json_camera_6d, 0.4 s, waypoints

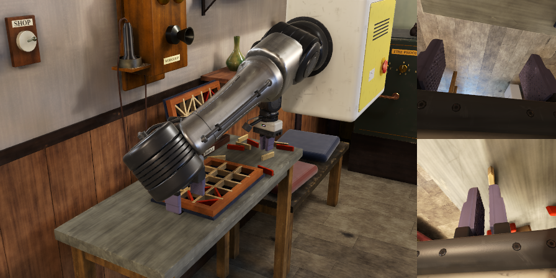R 214 26 1671, 0 94 35, -73 -24 64, 11. L -55 145 1122, 1 93 36, 52 -31 80, 94. Camera 668, -1 -94 -35
{"right": {"position": [0.214, 0.026, 1.671], "rotation": [-0.685, 0.258, -0.682, -0.729, -0.239, 0.642], "gripper": 0.011}, "left": {"position": [-0.055, 0.145, 1.122], "rotation": [-0.854, -0.174, 0.490, 0.520, -0.312, 0.795], "gripper": 0.094}}

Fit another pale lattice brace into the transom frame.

{"right": {"position": [0.229, 0.026, 1.697], "rotation": [-0.745, 0.236, -0.624, -0.667, -0.261, 0.698], "gripper": 0.011}, "left": {"position": [-0.056, 0.146, 1.121], "rotation": [-0.854, -0.173, 0.490, 0.520, -0.311, 0.796], "gripper": 0.094}}
